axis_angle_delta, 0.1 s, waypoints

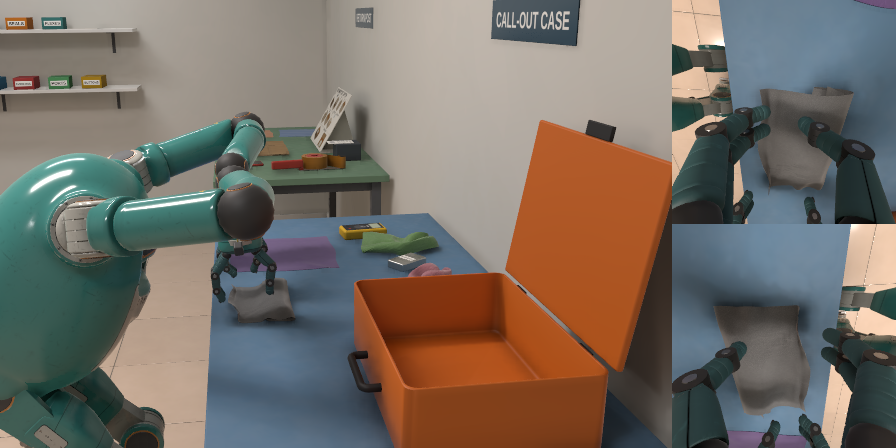R 362 -104 859, 6 0 -100, -100 0 -6, 84, tips 0 -51 146, 12 50 147, -12 50 147. L 361 47 858, 7 0 -100, 100 1 7, 30, tips 0 24 145, 12 -23 147, -12 -23 147. Base. Camera 346 -1591 1419, 13 95 -27, 99 -14 -1

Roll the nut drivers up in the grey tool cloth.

right position: 1.0 0.5 0.4; rotation: -0.13 -0.99 0.02 1.7; gripper: 8.5; thumb: 0.0 0.0 0.0; index: 0.0 0.1 0.0; middle: 0.0 0.1 0.0
left position: 0.6 0.9 0.4; rotation: -0.03 -1.00 0.04 1.3; gripper: 3.0; thumb: 0.0 0.0 0.0; index: 0.0 0.0 0.0; middle: 0.0 0.0 0.0
base: 0.0 0.0 0.0
